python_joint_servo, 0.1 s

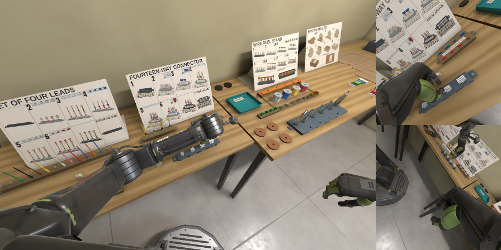R joints 60 96 -93 92 139 -54 -97, 297 -477 871, -2 3 -100, 42 91 2, 17, tips 15 24 124, 15 69 126, 6 43 74, -10 40 66, -21 39 60. L joints 47 3 -63 84 9 -102 85, 507 -11 858, -5 -4 -100, -88 -47 7, 2, tips 16 -35 123, 16 -59 124, 6 -44 73, -10 -40 65, -21 -39 59. Torso joints 461. Base. Head 6 49. Camera 100 3 1427, 66 7 -75, 10 -99 0
right.servo_j([1.050, 1.681, -1.629, 1.603, 2.420, -0.947, -1.697])
right.gripper.move(0.017)
right.move_thumb(0.015, 0.024, 0.124)
right.move_index(0.015, 0.069, 0.126)
right.move_middle(0.006, 0.043, 0.074)
right.move_ring(-0.010, 0.040, 0.066)
right.move_little(-0.021, 0.039, 0.060)
left.servo_j([0.819, 0.052, -1.093, 1.460, 0.159, -1.772, 1.485])
left.gripper.move(0.002)
left.move_thumb(0.016, -0.035, 0.123)
left.move_index(0.016, -0.059, 0.124)
left.move_middle(0.006, -0.044, 0.073)
left.move_ring(-0.010, -0.040, 0.065)
left.move_little(-0.021, -0.039, 0.059)
torso.move(0.461)
base.move(0.000, 0.000, 0.000)
head.move(0.104, 0.850)

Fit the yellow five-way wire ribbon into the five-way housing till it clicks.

right.servo_j([1.035, 1.693, -1.623, 1.676, 2.408, -0.837, -1.523])
left.servo_j([0.834, 0.157, -1.050, 1.572, 0.200, -1.787, 1.483])
left.gripper.move(0.005)
left.move_thumb(0.015, -0.034, 0.124)
left.move_index(0.015, -0.061, 0.124)
left.move_middle(0.006, -0.043, 0.073)
